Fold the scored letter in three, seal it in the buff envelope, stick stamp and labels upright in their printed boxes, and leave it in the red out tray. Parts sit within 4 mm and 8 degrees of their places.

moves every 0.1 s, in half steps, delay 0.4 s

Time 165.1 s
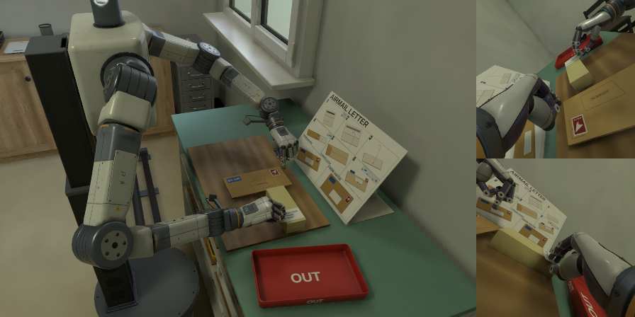C536 R535698440569569523565427522005t515536624i524556626m506556626r490540566l479539559e433648371 L547694500515593466463537585000t521456580i518452625m507456574r490460566l477462559e472627581

R495484498t501506498i498494498m500494498r500500499l500500499
R495470498t501508496i498492497m500492497r500500497l500500497
R495462498t501509497m500495498
R497462499t501509497i499495498m499495498r500500497
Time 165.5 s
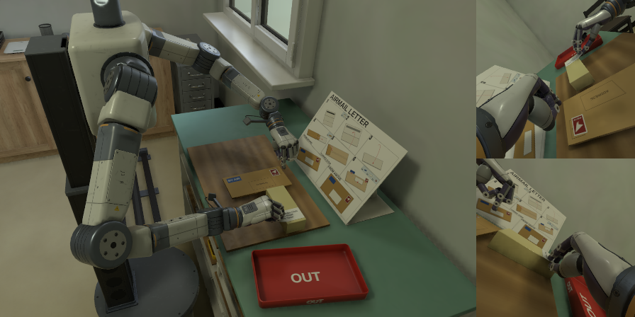C536 R535697440569568523565427522001t515538625i525554626m506555626r490540566l479539559e433647370 L547694500514593466463537585000t521456580i518452625m507456574r490460566l477462559e472627581

R497462499r500500497l501501498
R496462502l501501498
R495464509m500496498r500500497l501501498
R494470522r500500497l500500498 L500500500
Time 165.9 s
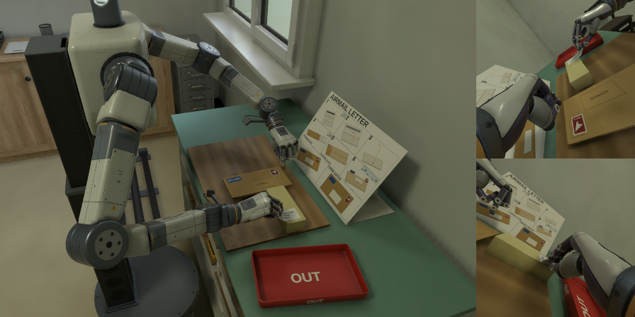C536 R534691440569569523565427522000t515539624i524551625m507551625r490540563l479539557e431644368 L546694500515593466462537585000t521456580i518452625m507456574r490460566l477462559e472627582

R490480548
R485490576r500501497l500500498
R483496592502498499500
R483498597
